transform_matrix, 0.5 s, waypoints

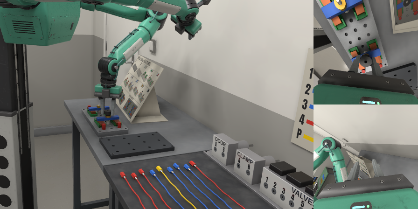R 629 39 449, -3 88 -48, 83 -25 -51, 40. L 309 68 78, 0 0 -100, 100 2 0, 34. Base. Camera 727 -1286 549, -14 95 -29, 98 16 6
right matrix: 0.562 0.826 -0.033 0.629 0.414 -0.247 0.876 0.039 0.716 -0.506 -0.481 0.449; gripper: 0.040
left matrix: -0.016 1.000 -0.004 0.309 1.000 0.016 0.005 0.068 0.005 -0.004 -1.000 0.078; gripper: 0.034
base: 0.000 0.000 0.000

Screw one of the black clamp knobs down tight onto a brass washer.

right matrix: 0.562 0.826 -0.033 0.630 0.415 -0.248 0.875 0.040 0.715 -0.506 -0.482 0.449
left matrix: -0.371 0.929 -0.005 0.310 0.929 0.371 0.012 0.069 0.013 -0.001 -1.000 0.078; gripper: 0.046
